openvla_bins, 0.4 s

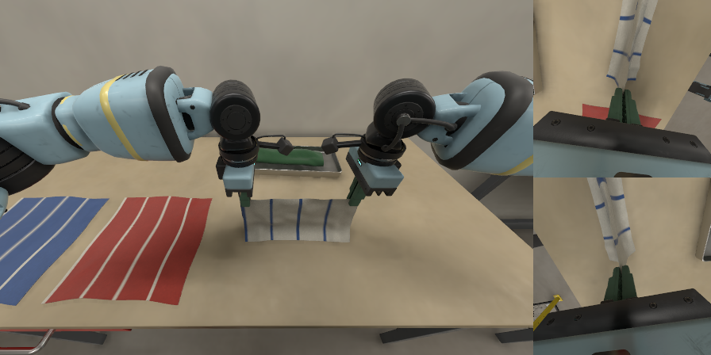R 199 49 407, 0 73 68, -1 -68 73, 3. L -48 51 408, 0 73 68, -1 68 -73, 3. Base. Head 0 43. Camera 1289, 0 -73 -68

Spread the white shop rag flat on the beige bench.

103 99 122 128 128 128 14 103 99 122 128 128 128 14 128 128 128 128 128
